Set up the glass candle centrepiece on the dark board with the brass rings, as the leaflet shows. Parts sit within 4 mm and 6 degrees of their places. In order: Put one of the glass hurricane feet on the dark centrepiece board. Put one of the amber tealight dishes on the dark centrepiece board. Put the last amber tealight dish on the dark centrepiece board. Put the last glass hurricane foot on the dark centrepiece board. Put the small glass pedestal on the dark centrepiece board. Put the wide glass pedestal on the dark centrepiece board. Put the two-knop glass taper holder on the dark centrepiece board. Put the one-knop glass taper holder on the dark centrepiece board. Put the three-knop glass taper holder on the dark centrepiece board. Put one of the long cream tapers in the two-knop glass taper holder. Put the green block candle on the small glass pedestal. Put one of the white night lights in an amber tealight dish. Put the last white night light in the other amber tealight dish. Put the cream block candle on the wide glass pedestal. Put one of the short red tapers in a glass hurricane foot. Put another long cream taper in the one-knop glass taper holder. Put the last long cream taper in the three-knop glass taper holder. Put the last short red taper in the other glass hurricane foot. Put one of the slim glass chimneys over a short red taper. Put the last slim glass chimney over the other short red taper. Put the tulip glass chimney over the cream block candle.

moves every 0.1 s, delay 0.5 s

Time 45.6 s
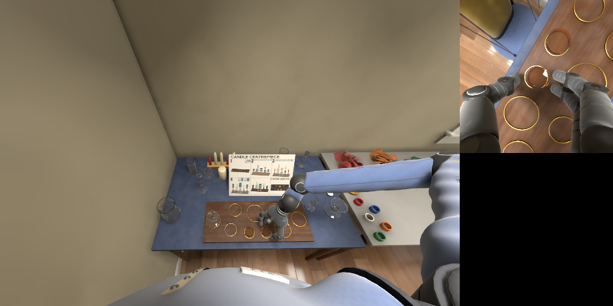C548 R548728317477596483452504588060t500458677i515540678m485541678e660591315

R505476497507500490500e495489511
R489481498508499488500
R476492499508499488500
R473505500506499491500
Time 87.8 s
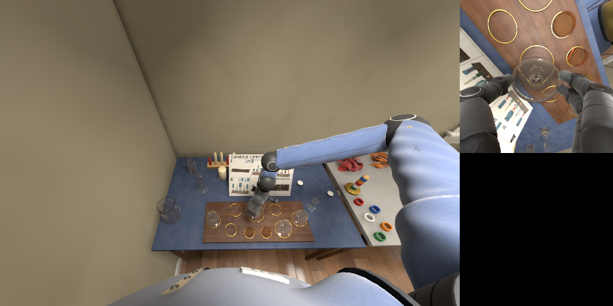C548 R534713344496600503441500419086t500444676i515552678m485553678e635580343

hold
R502500497
R505502495
R506503495499500500500
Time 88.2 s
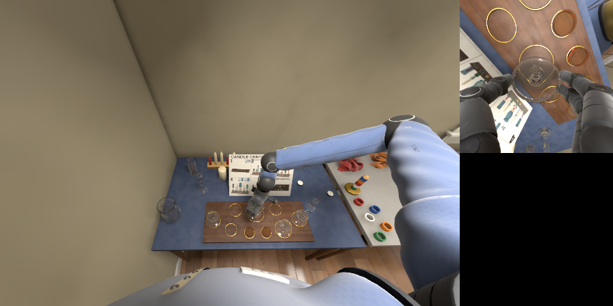C548 R534713345496600503441500419086t500444676i515552678m485553678e635581343

R505503496
R504501496
R503500496500500499500
R500499498499500498500
R497500500499500498500
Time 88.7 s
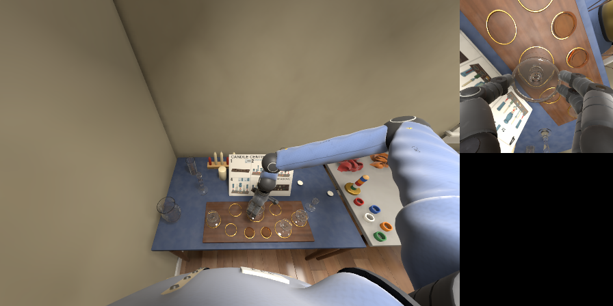C548 R535714344496600503441500419086t500444676i515552678m485553678e636582342

R495500502498500497500
R495500502498500496500
R496500502498500497500
hold
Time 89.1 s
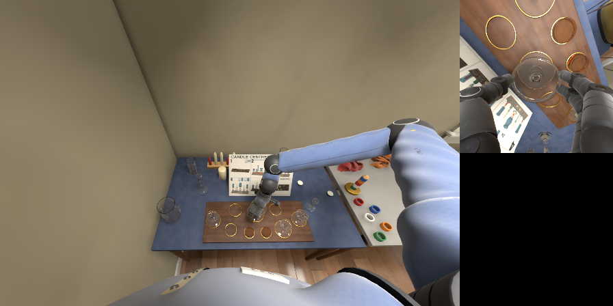C548 R537716342496600502441499419086t500444676i515552678m485553678e637582341

R499499500
hold
hold
R499500500t500521498i500483499m500483499
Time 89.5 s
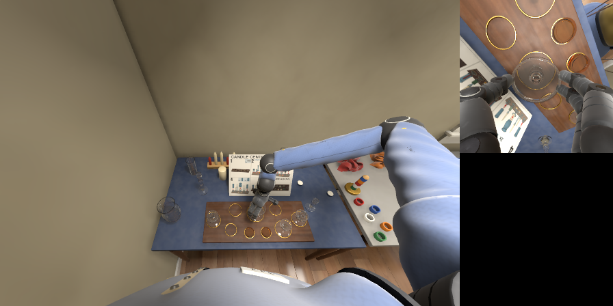C548 R536717343500600500441500419086t500444676i515552678m485553678e632583345

Rt500507500i500494500m500494500
Rt500499500i500501500m500501500
Rt500498500i500502500m500502500
Rt500497500i500502500m500502500
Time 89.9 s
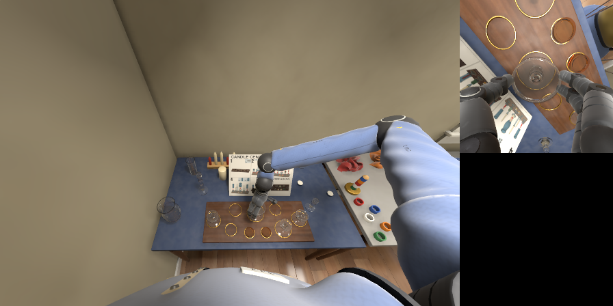C548 R536717343501600498441499420086t500444676i515552678m485553678e631583346

Rt500496500i500503500m500503500
Rt500494500i500507500m500506500
Rt500496500m500504500
Ri500504500
Ri500501500
hold
R499499499
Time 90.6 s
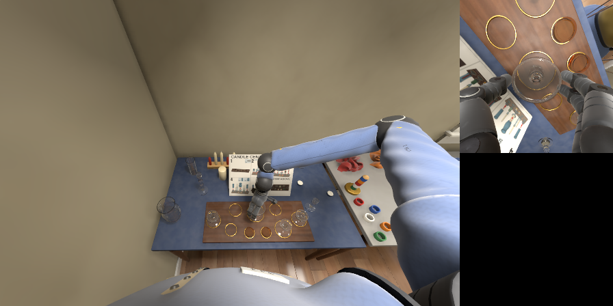C548 R536717344501600498441499420094t500441676i515556678m485557678e631583346

R499498499
R499491499
R499483499
R499481499
R499484499e501489501
R499491499
